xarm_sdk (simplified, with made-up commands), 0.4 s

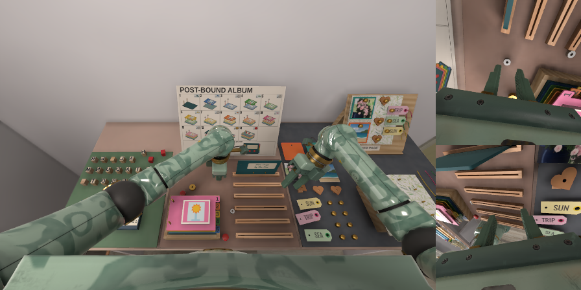R 357 -253 889, -28 38 -88, 7 -90 -42, 46. L 423 -4 843, -2 2 -100, -100 -1 2, 28. Base. Head 0 54. Camera 107 0 1472, 58 0 -81, 0 -100 0
right.set_servo_cartesian([357.1, -253.2, 889.5, -154.5, 13.1, 10.9])
right.set_gripper_position(357)
left.set_servo_cartesian([423.2, -3.7, 843.3, 179.1, 1.0, -89.6])
left.set_gripper_position(215)
base.move(0.0, 0.0, 0.0)
head.move(0.0, 54.3)

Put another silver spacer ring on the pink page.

right.set_servo_cartesian([376.2, -296.2, 862.3, -171.2, 11.1, 0.6])
left.set_servo_cartesian([425.7, -5.5, 830.1, 179.7, 0.7, -89.7])
head.move(0.1, 54.3)
